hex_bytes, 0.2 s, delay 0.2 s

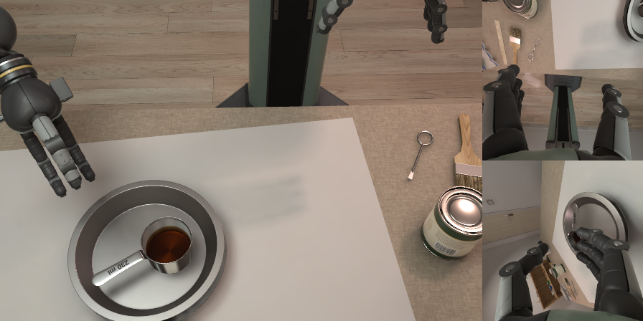R -244 592 379, 48 55 -68, -32 84 45, 46, tips 0 -33 145, 23 31 147, 0 31 147, -23 31 147. L 185 453 536, 0 100 0, -100 0 -2, 126, tips 0 76 145, 23 -74 147, 0 -74 147, -23 -74 147. Camera 781, -1 83 56, 100 1 0

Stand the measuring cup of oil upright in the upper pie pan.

done
